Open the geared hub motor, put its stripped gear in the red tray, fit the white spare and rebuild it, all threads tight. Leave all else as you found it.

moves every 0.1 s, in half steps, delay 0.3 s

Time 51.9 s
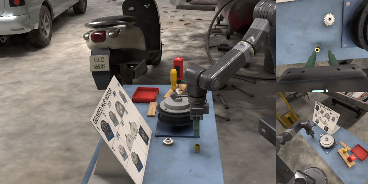C523 R546684585500600500514500599044e621579614

R499444591500506500500
R498450598501506499500
R498454600501506499500
R498454600500506500500
R498456600501506501500
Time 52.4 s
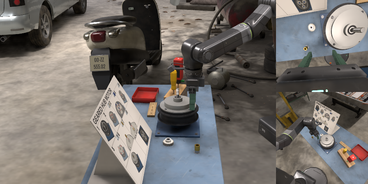C523 R545668606500600499518501598070e628573625

R498460600503506500500
R498464600501506499500
R498468603500506500500
R498472606501506501500
R498474606501506501500
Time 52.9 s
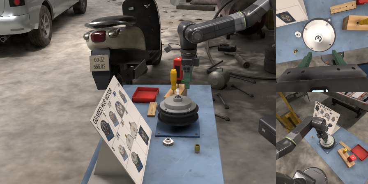C523 R544655636500600500525500597070e632570637

R498476606501506499500
R498478606501506499500
R496478605500508500500
R498480606501508501500
R498486606503506500500
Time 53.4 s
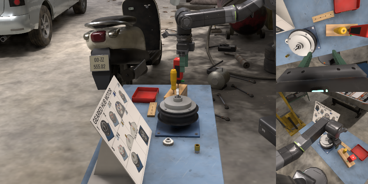C523 R542648666500600499530500595070e630570646

R498492606503506500500
R498498603500506500500
R499504585500506500500
R500508564
R501508534501502501500
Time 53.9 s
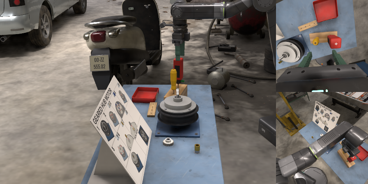C523 R541645695500600499536501593070e624574656

R502506513
R503502500
hold
hold
hold
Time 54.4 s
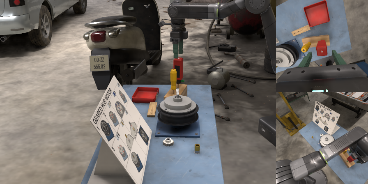C523 R540647705500600499538501592070e621576660

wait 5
R504498496
hold
hold
R503498497
hold
hold
R501504499
